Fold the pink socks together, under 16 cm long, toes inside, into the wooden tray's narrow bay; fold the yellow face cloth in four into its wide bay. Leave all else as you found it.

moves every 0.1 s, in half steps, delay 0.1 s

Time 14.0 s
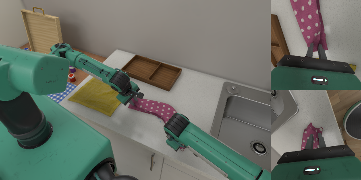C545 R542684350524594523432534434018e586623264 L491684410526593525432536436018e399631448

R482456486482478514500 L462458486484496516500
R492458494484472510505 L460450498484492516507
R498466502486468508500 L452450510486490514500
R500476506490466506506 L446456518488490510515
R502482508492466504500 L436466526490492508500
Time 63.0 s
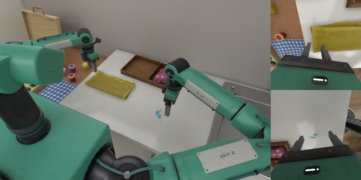C545 R534663381499600499456498410097e587616308 L430671466501600499575498434038e341623436

R528494448502500500503 L490498488502466502504
R520494464 L494498488502472502500
R512496480500500498500 L494500492502480502500
R504498492
hold
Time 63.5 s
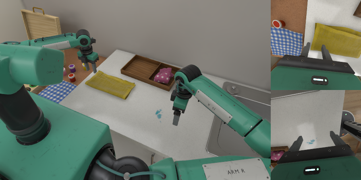C545 R540662371500600500456500410100e590615292 L428671464499600501589501455042e339621435

R498498498
hold
hold
R498498498
R496498500 L498498498
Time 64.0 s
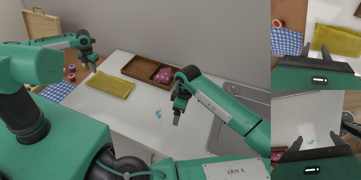C545 R540662371500600500456500410100e590615292 L428671464499600500589501455042e339621435

hold
hold
L498498498
hold
L498500498498500498500
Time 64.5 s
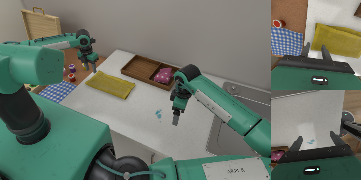C545 R540662371500600500456500410100e590615293 L428671464499600500589501455042e339621435

L500514498496500494500
L502532498494502488500
L504554498492504482500
L504568498490504480500
L502558498492502486500
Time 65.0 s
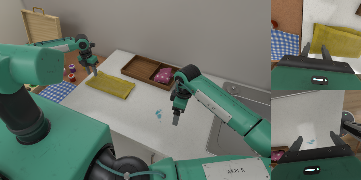C545 R540662371500600500456500410100e590615293 L429680464510599495588489453042e336626433

L502536498
L506516494500500498500
L512504490500500500486
L514502490500500500500
L514504490500500500476
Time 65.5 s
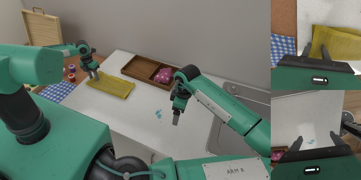C545 R540662371500600500456500410100e590615293 L431688463514599492587484453029e335630433

L514502490
L512502490500500500493
L508502492500500500493
hold
hold
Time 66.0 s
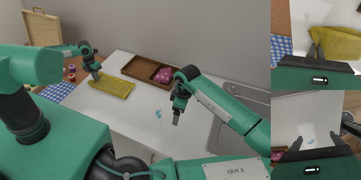C545 R540662371500600500456500410100e590615293 L434687461514599492587484453009e337631434

hold
L502488496504500508500e516484508
L508472494508500516500
L518454490514500524500
L524440484516502530500
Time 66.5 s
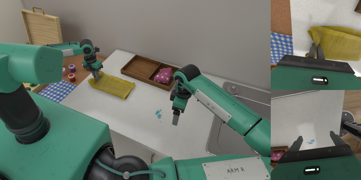C545 R540662371500600500456500410100e590615293 L435684461506600496588493453008e340628435

L536432478514502528500
L546434472514500524500
L556442466512500520500
L564454462510500518500e596460515
L572468460508500516500e604446511
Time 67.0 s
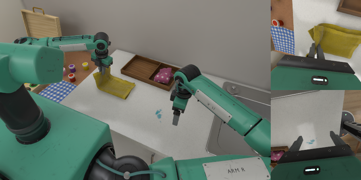C545 R540662371500600500456500410100e590615293 L447668454484598509586519453008e360619441

L576478458508500516500e606440503
L574494456508500516500e612444495
L568512456508500516500e606462489
L564520462508500514500e604470483
L558530466508500514500e598490481
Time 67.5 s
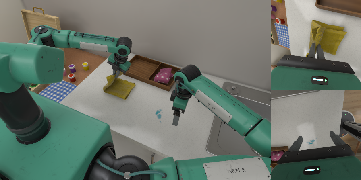C545 R540662371500600500456500410100e590615293 L467666443469594516582535456008e389605441

L546538472508500514500
L538544476508502512500
L528548480508502512500e570506478
L522548484506500512500e564498476
L516538488506500508500e548508482
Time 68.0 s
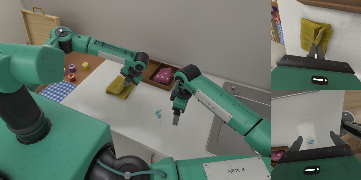C545 R540662371500600500456500410100e590615293 L479678437457587523577549458008e411605436

L512532490504500506500
L504516496
L498504498
hold
hold
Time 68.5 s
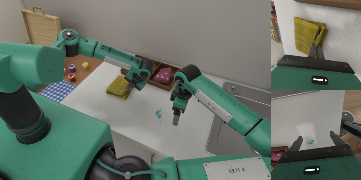C545 R540662371500600500456500410100e590615293 L481684435454585525575552460008e419607434

R498498498
L498498500500500500516
hold
hold
hold
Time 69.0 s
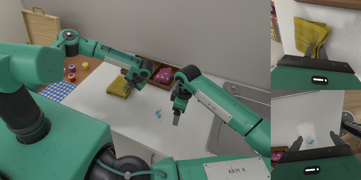C545 R540662371500600500456500410100e590615293 L481683435454585524575552460024e419607434

L500498498
L510492492496500492500
L522484486490500482500
L528472484486500474500
L524462484484500470503
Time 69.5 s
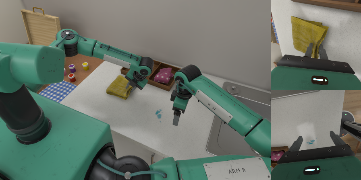C545 R540662371500600500456500410100e590615293 L485681434461590520579544457024e417607434

L502448496484500468500
L476440512484500468508e410480526
L444452530484498472500e388488527
L422476540486498476509e376508525
L414492546488500480500e376516517
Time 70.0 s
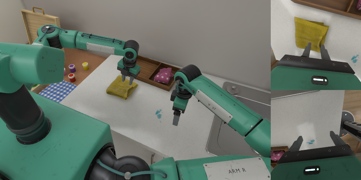C545 R540662371500600500456500410100e590615293 L480669436488599507587514453043e397603440

L416498544490500484503e390516507
L436498532494500488500
L458498520496500492500
L480500510
L494500502
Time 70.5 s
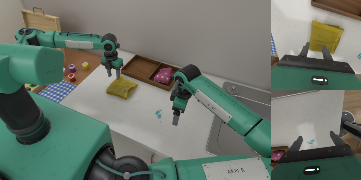C545 R540662371500600500456500410100e590615292 L463669445500600500588500453046e370607442

L500498498500500500500
L498498498
L496500498
L496508500
L498520502500502500500
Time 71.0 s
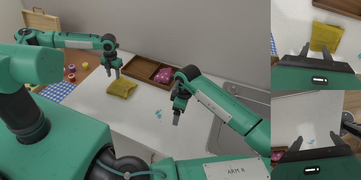C545 R540662371500600500456500410100e590615293 L463669445500600500588500453046e369607442

L498540504
L496556506500504500500
L494558506
L494550504e504522502
L496536500
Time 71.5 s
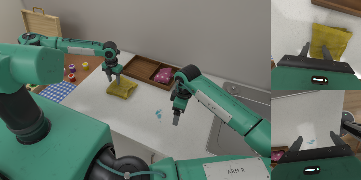C545 R540662371500600500456500410100e590615293 L462682447500600499587500450046e370613442

L500522498
L506510494
L510504492500502500485
L514502490
L514502488500500500469
